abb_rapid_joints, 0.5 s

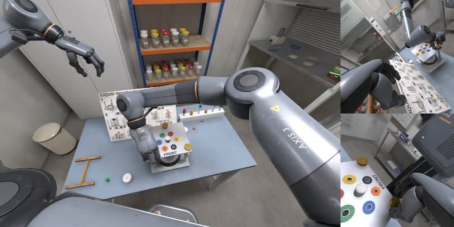R joints 100 6 -100 70 -47 96 36, 318 125 201, -6 0 -100, -78 -62 5, 35, tips 16 21 123, 26 72 125, 6 72 125, -13 40 67. L joints 61 95 -56 70 -44 88 103, 523 421 411, 0 0 -100, -34 94 0, 40, tips 16 -18 123, 26 -75 125, 6 -75 125, -13 -40 67. Torso joints 717. Base. Head 10 48. Camera 128 15 670, 66 12 -74, 18 -98 0
T_ROB_R: MoveAbsJ [100.5,5.8,-100.1,70.4,-46.9,95.8,35.6], vmax, fine, tool0;
T_ROB_R: g_MoveTo 34.9;
T_ROB_R: Set_thumb [16.3,20.8,123.2];
T_ROB_R: Set_index [25.8,72.4,124.8];
T_ROB_R: Set_middle [5.6,72.0,124.8];
T_ROB_R: Set_ring [-13.1,40.3,66.6];
T_ROB_L: MoveAbsJ [60.9,95.3,-55.7,69.7,-44.1,88.4,102.6], vmax, fine, tool0;
T_ROB_L: g_MoveTo 39.9;
T_ROB_L: Set_thumb [16.5,-18.4,123.4];
T_ROB_L: Set_index [26.1,-74.7,124.7];
T_ROB_L: Set_middle [5.6,-74.8,124.9];
T_ROB_L: Set_ring [-13.1,-40.4,66.5];
Set_torso [717.4];
Set_base [0.0,0.0,0.0];
Set_head [10.3,48.0];

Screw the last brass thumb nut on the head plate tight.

T_ROB_R: MoveAbsJ [111.3,-1.9,-97.5,78.4,-73.9,102.4,-9.2], vmax, fine, tool0;
T_ROB_R: g_MoveTo 34.8;
T_ROB_R: Set_thumb [16.3,20.9,123.3];
T_ROB_R: Set_index [25.8,72.5,124.7];
T_ROB_R: Set_middle [5.6,71.9,124.8];
T_ROB_R: Set_ring [-13.3,40.3,66.7];
T_ROB_L: MoveAbsJ [60.9,95.2,-55.7,69.7,-44.1,88.4,102.6], vmax, fine, tool0;
T_ROB_L: g_MoveTo 40.3;
T_ROB_L: Set_thumb [16.6,-17.6,123.2];
T_ROB_L: Set_index [25.9,-74.9,124.7];
T_ROB_L: Set_ring [-13.3,-40.4,66.6];
Set_base [0.1,0.0,0.0];
